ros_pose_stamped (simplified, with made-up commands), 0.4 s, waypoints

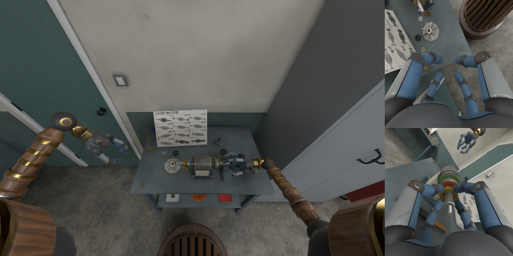R 536 -215 113, 0 100 0, 98 0 17, 41, tips 0 -31 177, 30 0 178, 0 30 177, -31 -1 178. L 493 396 285, 0 -42 -91, -96 -27 12, 47, tips 0 34 178, 33 0 179, 0 -33 179, -33 0 179. Base. Head 0 46. Camera 115 1 895, 69 0 -72, 0 -100 0
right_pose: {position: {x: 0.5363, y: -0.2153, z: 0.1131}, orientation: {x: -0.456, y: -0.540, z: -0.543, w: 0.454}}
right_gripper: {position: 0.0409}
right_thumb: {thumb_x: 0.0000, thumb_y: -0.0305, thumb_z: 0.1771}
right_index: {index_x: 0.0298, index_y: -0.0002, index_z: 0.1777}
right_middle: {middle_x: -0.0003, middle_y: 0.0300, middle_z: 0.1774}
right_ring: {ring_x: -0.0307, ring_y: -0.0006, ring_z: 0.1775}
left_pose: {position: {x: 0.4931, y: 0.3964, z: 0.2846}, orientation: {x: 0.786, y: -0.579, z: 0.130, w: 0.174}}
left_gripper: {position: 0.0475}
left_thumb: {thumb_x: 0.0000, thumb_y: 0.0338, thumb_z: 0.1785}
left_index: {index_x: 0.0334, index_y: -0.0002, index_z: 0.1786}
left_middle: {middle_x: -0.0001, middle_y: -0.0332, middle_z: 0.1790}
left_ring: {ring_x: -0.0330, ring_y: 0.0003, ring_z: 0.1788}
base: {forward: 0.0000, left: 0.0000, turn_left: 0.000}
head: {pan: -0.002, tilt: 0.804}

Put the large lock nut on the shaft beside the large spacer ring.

right_pose: {position: {x: 0.5366, y: -0.2064, z: 0.1138}, orientation: {x: -0.456, y: -0.540, z: -0.543, w: 0.454}}
right_gripper: {position: 0.0259}
right_thumb: {thumb_x: 0.0000, thumb_y: -0.0177, thumb_z: 0.1712}
right_index: {index_x: 0.0105, index_y: -0.0008, index_z: 0.1684}
right_middle: {middle_x: 0.0008, middle_y: 0.0128, middle_z: 0.1692}
right_ring: {ring_x: -0.0105, ring_y: 0.0003, ring_z: 0.1673}
left_pose: {position: {x: 0.4931, y: 0.3964, z: 0.2845}, orientation: {x: 0.786, y: -0.579, z: 0.130, w: 0.174}}
left_gripper: {position: 0.0478}
left_index: {index_x: 0.0337, index_y: -0.0002, index_z: 0.1787}
left_middle: {middle_x: -0.0001, middle_y: -0.0336, middle_z: 0.1791}
left_ring: {ring_x: -0.0334, ring_y: 0.0003, ring_z: 0.1789}
base: {forward: -0.0001, left: 0.0000, turn_left: 0.000}
head: {pan: -0.004, tilt: 0.807}
